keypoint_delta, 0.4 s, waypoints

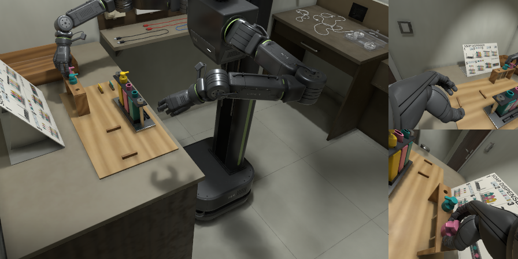R -515 762 1207, 0 100 0, 0 0 -100, 26, tips 13 18 104, 20 57 105, 5 58 105, -9 34 54, -18 33 49. L -56 638 837, -34 76 56, 85 0 52, 36, tips 12 -15 104, 20 -63 106, 5 -63 106, -9 -34 56, -18 -33 50. Base. Camera 1698, 3 66 75, 100 -4 0

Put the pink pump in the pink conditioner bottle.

R500480499501501485501501516t501518495i499490497m500491497r500500497l501500497 L500500500t500501501m500499500l500500500 B500500500
